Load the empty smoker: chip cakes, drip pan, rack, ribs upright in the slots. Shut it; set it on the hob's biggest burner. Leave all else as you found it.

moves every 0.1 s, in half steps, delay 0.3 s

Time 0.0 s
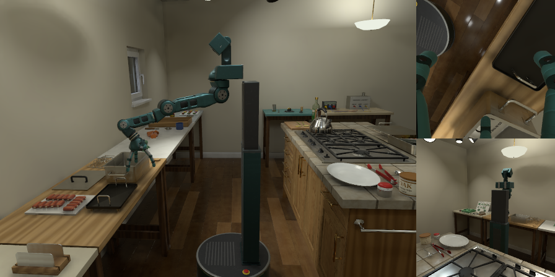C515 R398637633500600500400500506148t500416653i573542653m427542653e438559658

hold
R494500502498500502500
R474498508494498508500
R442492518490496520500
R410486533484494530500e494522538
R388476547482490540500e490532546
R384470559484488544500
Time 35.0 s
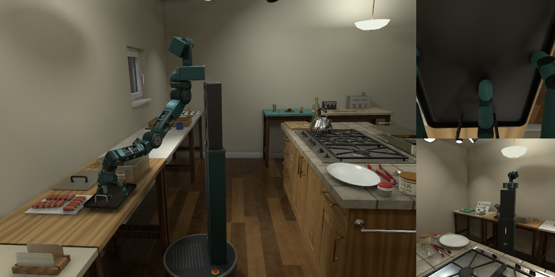C515 R366668591501600500583499444109t500398643i570540654m505497641e419601633

R500402500
R499384503
R496378510
R483384531
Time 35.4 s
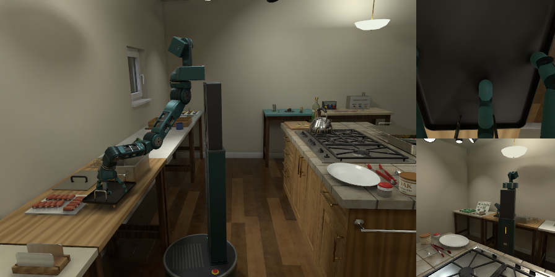C515 R366660591500600500583500444109t500397643i569540654m505497641e420602634

R470402558502502499500
R458438587
R452474609
R457498620
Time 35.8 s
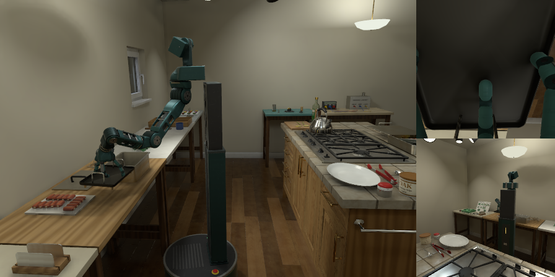C515 R364636593499600499583500444109t500397643i569540654m505497641e417600633

R463504624502502499500
R472506624
R480508623
R489508624
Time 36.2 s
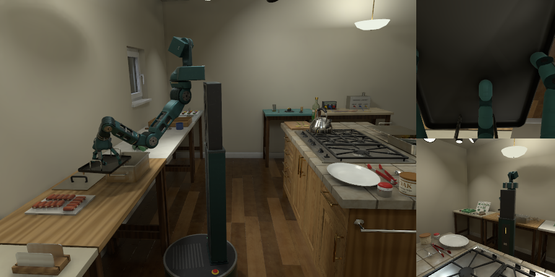C515 R355628614500600500582500443109t500397643i569540654m505497641e412604643

R497506627500502500500
R504506628
R512506627
R521506623
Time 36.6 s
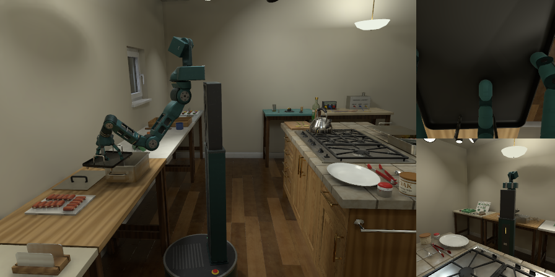C515 R351630640500600500582500442109t500397643i569540654m505497641e411611658

R528506618
R531506606
R533506590
R527504565
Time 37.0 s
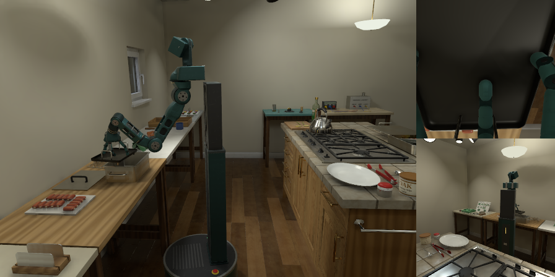C515 R353632667500600499581499442109t500397643i569540654m505497641e415617672

R519502544
R508498520
hold
R501498497503500501500
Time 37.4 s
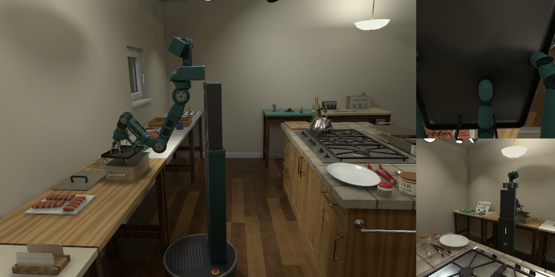C515 R359633686500600499581499442109t500397643i569540654m505497641e420622681

hold
R500498500
R503500501502500499500
R512512502502498495500
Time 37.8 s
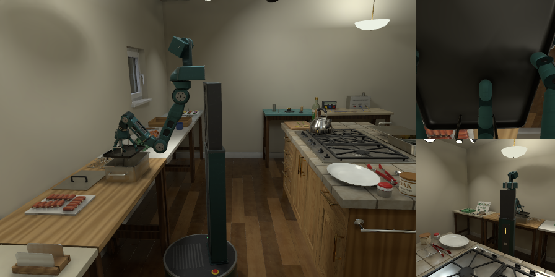C515 R360633689500600499581500442109t500397643i569540654m505497641e421622682

R522528500502496490500
R519548499
R510566498501498497500
R504578500
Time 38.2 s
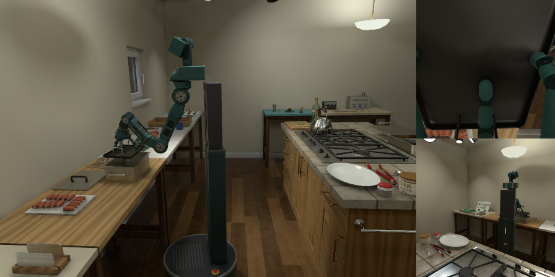C515 R361635689501600500582499442109t500397643i569540654m505497641e422622682

R503582501
R500578500
R500568500
R500550500
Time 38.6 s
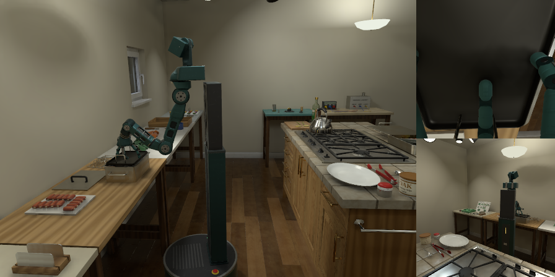C515 R364648688505600500583496444109t500397643i569540654m505497641e430626683

R500536500
R500524500
R500518500
R500510500
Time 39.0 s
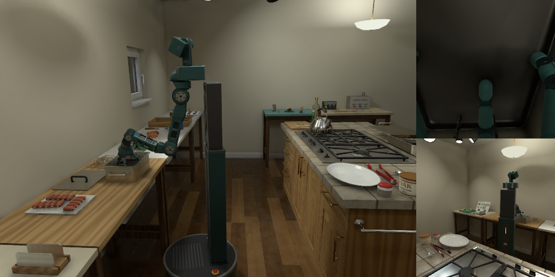C515 R364662689505600500583496444109t500397643i569540654m505497641e437628684

hold
hold
hold
Rt500523510i497499499
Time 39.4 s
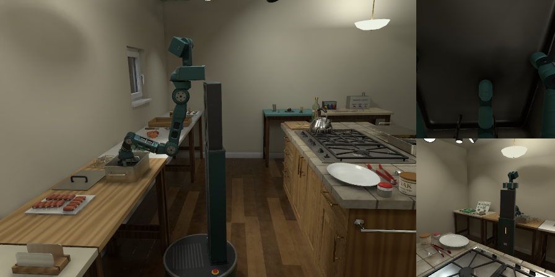C515 R364667688505600500582496444109t500397643i569540654m505497641e438628684

Rt500524511
Ri495497501
R502502499t500511504i498499500
Rt500511503
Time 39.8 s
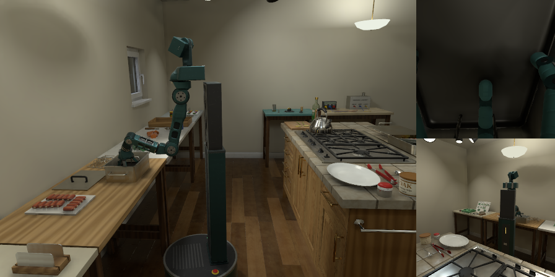C515 R364667688505600500582496444109t500399644i570541653m505497641e438628684

Rt500513503
Rt500515503
Rt500515503
Rt500513502
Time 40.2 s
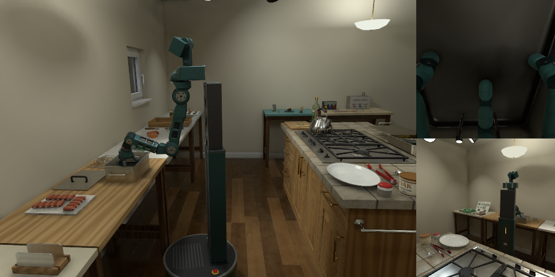C515 R363666689504600501583498444092t500419653i566538653m505497641e439628684

hold
hold
hold
R504486498
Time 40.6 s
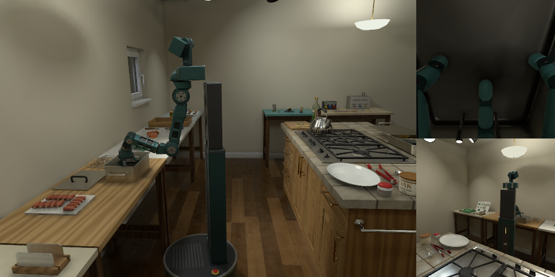C515 R363666689503600502582499443085t500431655i566538653m505497641e439628684

R504460498
R500426500
R500404500
R496392500496504500500
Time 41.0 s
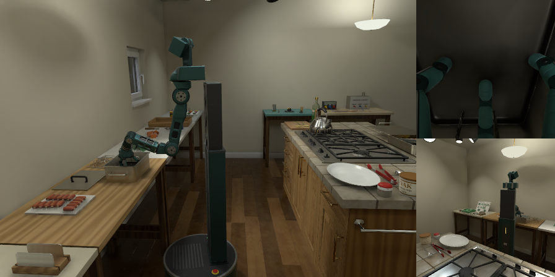C515 R364664689503600502583498444080t500437656i566538653m505497641e439628683

R486398497493512503500
R469430493482526510500
R453464491473540518500
R443484493469548519500
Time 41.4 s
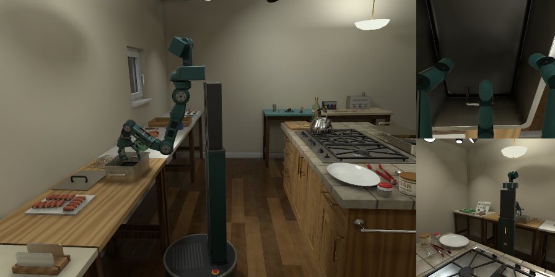C515 R363644688503600499581497442079t500438656i566538653m505497641e430626683

R438488498468550522500
R438488502468550522500
R438486507468550522500
R436480514468550522500
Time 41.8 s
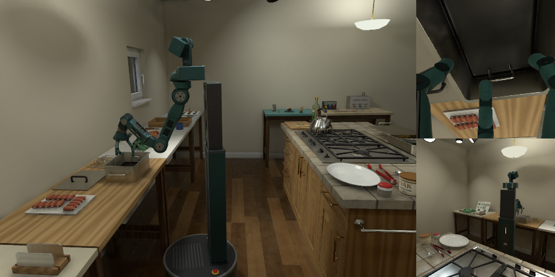C515 R353636686489598482562493422079t500438656i566538653m505497641e421622684

R438478517468550522500
R438476524468550522500
R438474528468550522500
R441474535470552521500
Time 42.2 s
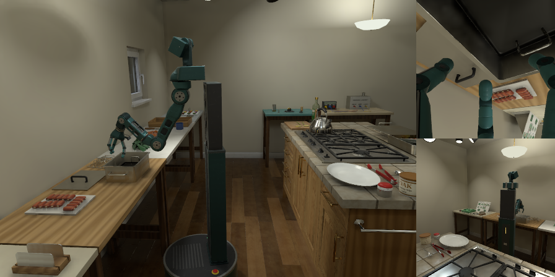C515 R339633688465588469533480408079t500438656i566538653m505497641e417620687

R443472541470552521500
R448470546468550522500
R449468549468550522500
R452470557470550521500
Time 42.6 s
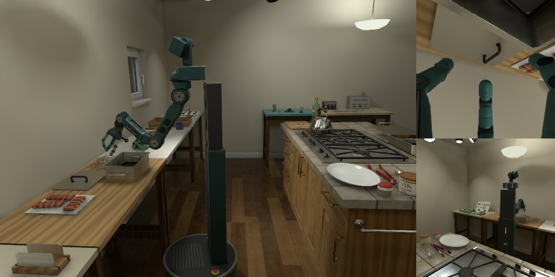C515 R326627694440573468503462408079t500438656i566538653m505497641e413618690

R456470562470552521500
R462470566468550522500
R468470568468550522500
R472472572470550521500
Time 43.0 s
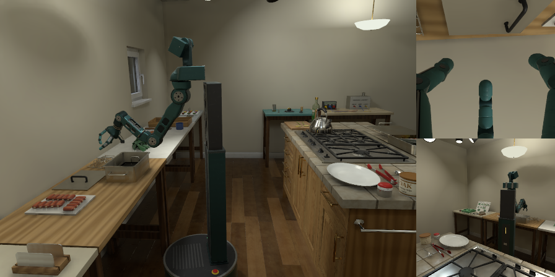C515 R315620706420556479479441422079t500438656i566538653m505497641e410616694

R475472575469552519500
R483476579467552520500
R488478581468552522500
R493482583470550521500
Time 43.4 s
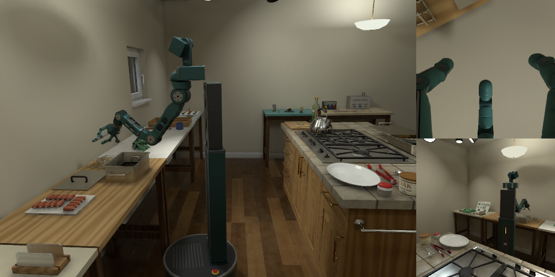C515 R307614721408540499466422448079t500438656i566538653m505497641e408613698

R498480583469550519500
R504484583467550520500
R508488581467552520500
R514490581470552521500
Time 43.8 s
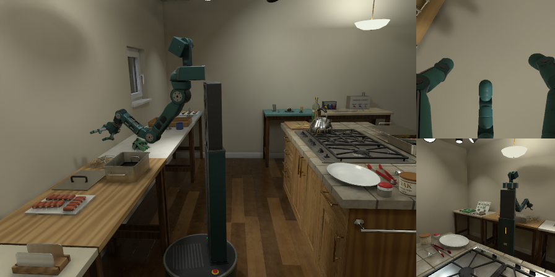C515 R305609739408529526466408481079t500438656i566538653m505497641e406611702

R520492578469550519500
R523498577467550520500
R527500575467550520500
R532504571469550519500
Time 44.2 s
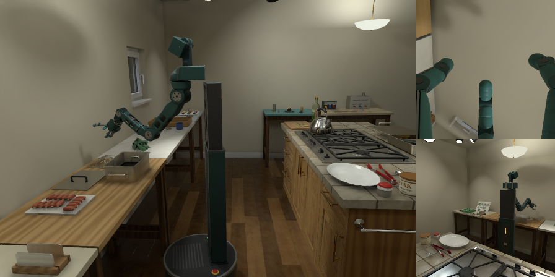C515 R307606756418525552479403513079t500438656i566538653m505497641e404608707

R535504568469550519500
R535508563467552520500
R538510560467552520500
R541512557467550520500
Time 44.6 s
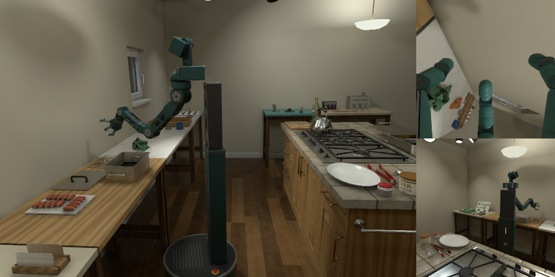C515 R314607772437529572502408539079t500438656i566538653m505497641e403605711

R543514551469550519500
R543516545469550519500
R542518539467550520500
R543520536467550520500
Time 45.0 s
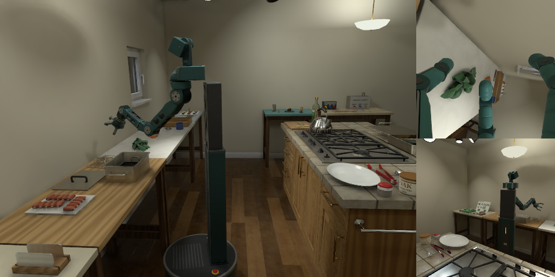C515 R323609785461540583532422553079t500438656i566538653m505497641e402602716

R544518532467550520500
R541520526467550520500
R539520521467550520500
R536518518467550520500
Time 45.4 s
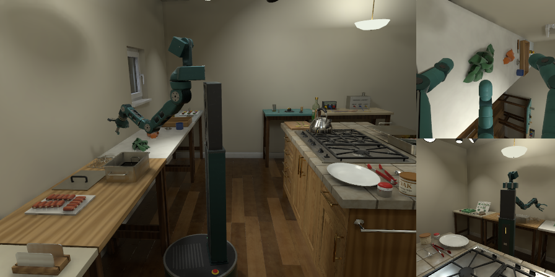C515 R332614793485556582562441552079t500438656i566538653m505497641e402599721

R534518514467550520500
R532518508467550520500
R528518506467550520500
R525514503467550520500
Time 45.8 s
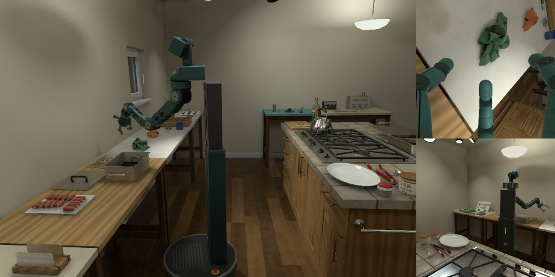C515 R341618797503573568585463536079t500438656i566538653m505497641e403595727

R522512502468548522500
R519510499468548522500
R516508498467550520500
R509502496467550520500
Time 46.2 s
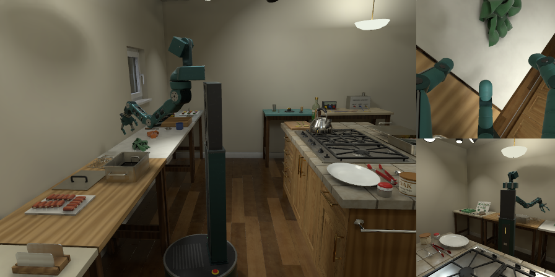C515 R347622798512588546598482509079t500438656i566538653m505497641e403592732

R507502495467548520500
R503500497469542519500
R501498497475536517500
R501496497481528512500
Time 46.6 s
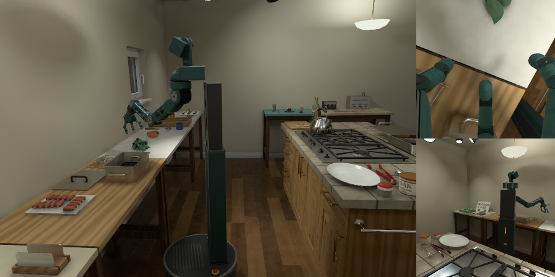C515 R350624797510598520597495477079t500438656i566538653m505497641e405589736

R500496500486520508500
R500498500493510505500
hold
R499500498
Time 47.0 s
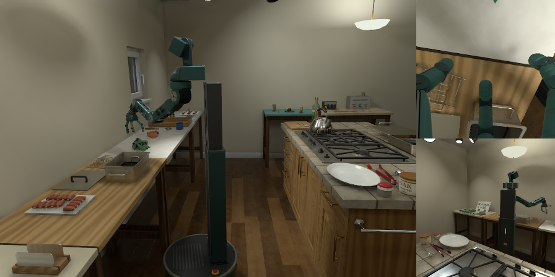C515 R350623796501600502589499454079t500438656i566538653m505497641e407586740

hold
hold
hold
B504500503
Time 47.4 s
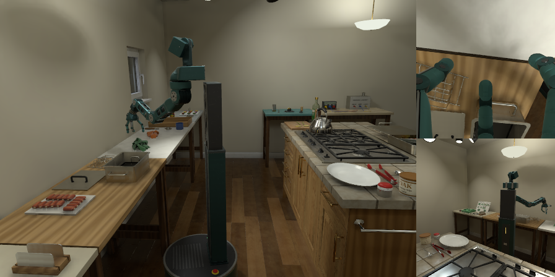C515 R349623796500600500588500452079t500438656i566538653m505497641e407586741

B515500511
B531501521
B546501526
B555501529
R488506496 B558501533
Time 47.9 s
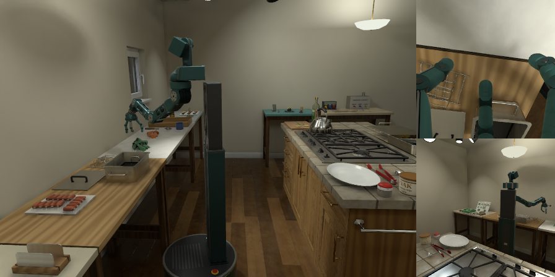C515 R346623793499600500589500454079t500438656i566538653m505497641e404586739

R497502497 B555500533
R506496498 B546500528
B533499521
B517499511
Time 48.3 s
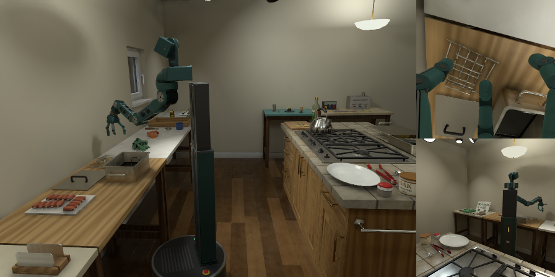C515 R313624774500600500593500464079t500438656i566538653m505497641e378586727

R509496506
hold
hold
hold
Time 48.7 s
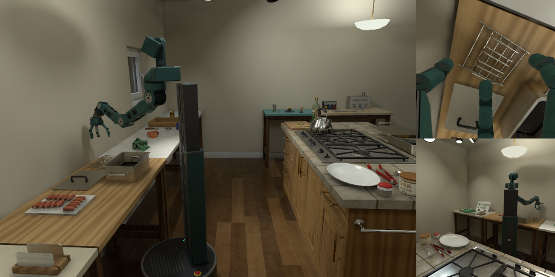C515 R293624760501600500595499470079t500438656i566538653m505497641e361586718

hold
hold
hold
hold
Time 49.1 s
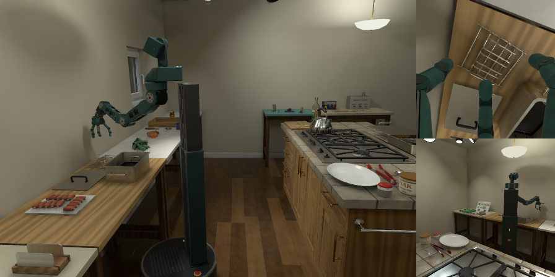C515 R295623762500600500595500469079t500438656i566538653m505497641e361586719

hold
hold
R498502498 B500500500
R498514498e500512500
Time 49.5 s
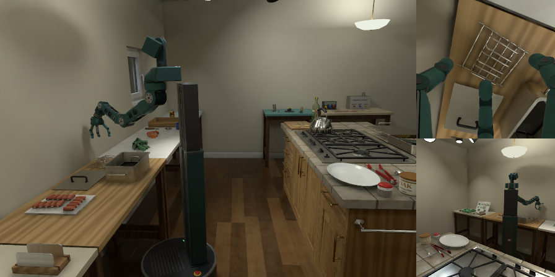C515 R294623761500600500595500470079t500438656i566538653m505497641e361586718

R500530500e500530500
R502544500e500544500
R500550500e502548500
R500552500e502548500
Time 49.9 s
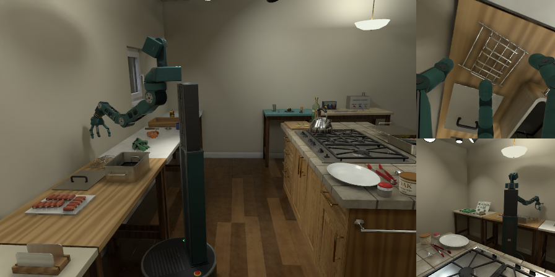C515 R294624761500600500595500470079t500438656i566538653m505497641e361587718

R500548500e500546500
R500534500e498542500
R500514500
R500502500
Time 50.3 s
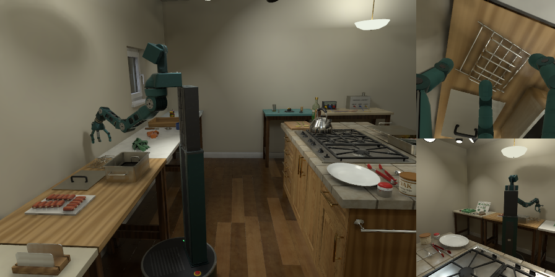C515 R294634761500600500595500470079t500438656i566538653m505497641e361596718

hold
hold
hold
R502502500t500504498i485491500m486508507
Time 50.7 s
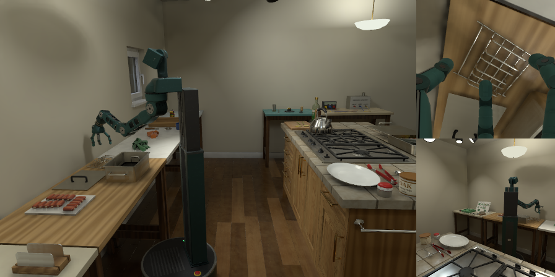C515 R294639761500600500595500470079t500438656i566538653m505497641e361602718

R504502501t500500496i488493499m447531512
Rt500493497i496498499m439535510
Rt500485498i508504499m449530503
Rt500485499i511506500m469518498
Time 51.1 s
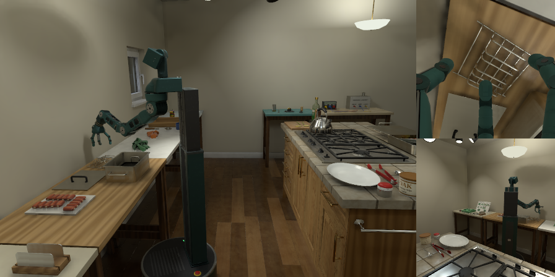C515 R294639761500600500595500470074t500439656i563536653m502499642e361602718

hold
Rt500495500
Rt500499500m498501500
R500510500t500501500
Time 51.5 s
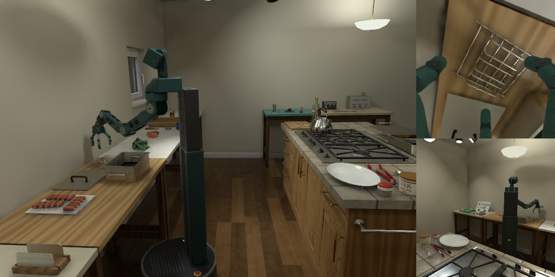C515 R294639761500600500595500470126t500427653i562536652m440535653e361602718

R500528500
R500552500
R500570500
R500578500
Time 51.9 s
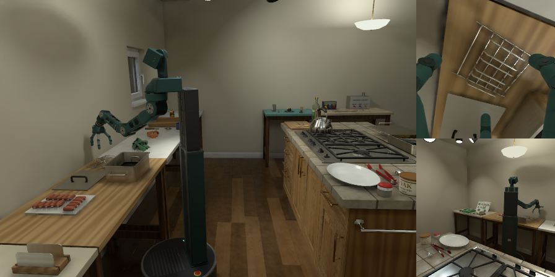C515 R294640761500600500595500470137t500423652i566538652m434538653e361602718

R500574500
R502564500
R502552500
R500540500
